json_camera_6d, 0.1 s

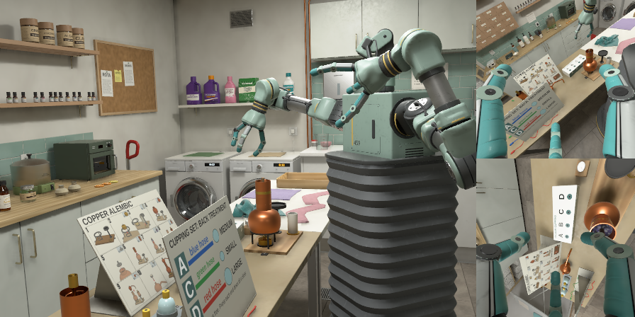R 19 -39 1778, -38 91 15, 65 38 -66, 90, tips 0 -54 147, 46 26 147, -46 26 147. L 250 -163 1206, -64 35 69, 64 -25 72, 142, tips 0 82 147, 71 -41 147, -71 -41 147. Base. Camera 569, -4 -99 -13
{"right": {"position": [0.019, -0.039, 1.778], "rotation": [0.663, 0.152, 0.733, 0.648, 0.375, -0.663], "gripper": 0.090, "thumb": [0.000, -0.054, 0.147], "index": [0.046, 0.026, 0.147], "middle": [-0.046, 0.026, 0.147]}, "left": {"position": [0.250, -0.163, 1.206], "rotation": [-0.426, -0.903, 0.060, 0.641, -0.255, 0.724], "gripper": 0.142, "thumb": [0.000, 0.082, 0.147], "index": [0.071, -0.041, 0.147], "middle": [-0.071, -0.041, 0.147]}, "base": [0.000, 0.000, 0.000]}

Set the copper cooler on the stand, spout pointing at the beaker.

{"right": {"position": [-0.011, -0.072, 1.786], "rotation": [0.736, 0.375, 0.564, 0.417, 0.406, -0.813], "gripper": 0.091, "thumb": [0.000, -0.054, 0.147], "index": [0.046, 0.027, 0.147], "middle": [-0.046, 0.027, 0.147]}, "left": {"position": [0.250, -0.163, 1.206], "rotation": [-0.427, -0.902, 0.060, 0.641, -0.255, 0.724], "gripper": 0.142, "thumb": [0.000, 0.082, 0.147], "index": [0.071, -0.041, 0.147], "middle": [-0.071, -0.041, 0.147]}, "base": [0.000, 0.000, 0.000]}
